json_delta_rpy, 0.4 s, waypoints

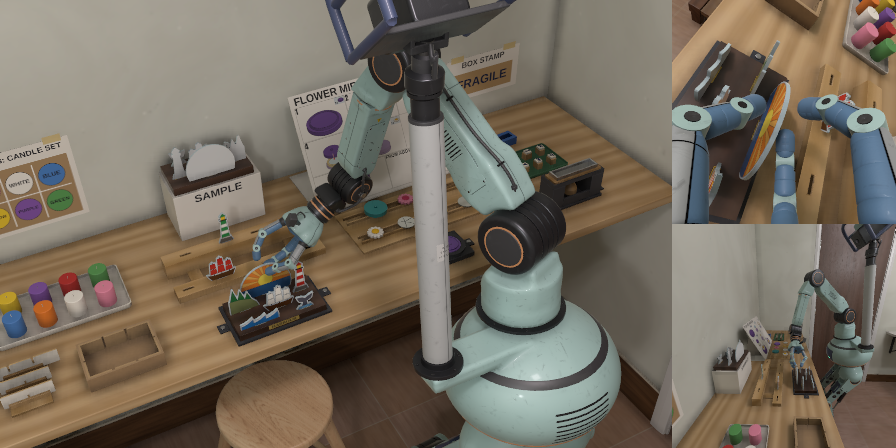R 353 366 103, -1 83 -56, 100 1 0, 30, tips 0 -26 146, 18 12 146, -18 12 146. Base. Camera -918 740 1250, 72 -31 -62, -42 -90 -4

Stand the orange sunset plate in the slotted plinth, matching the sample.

{"arm": {"position": {"x": -15.5, "y": -13.8, "z": 66.6}, "rotation": {"roll": 0.0, "pitch": 0.0, "yaw": 0.1}, "grip": 0.28, "thumb": {"thumb_x": 0.0, "thumb_y": -2.1, "thumb_z": 0.9}, "index": {"index_x": 5.3, "index_y": 2.2, "index_z": 0.5}, "middle": {"middle_x": -6.0, "middle_y": 2.6, "middle_z": 0.7}}}
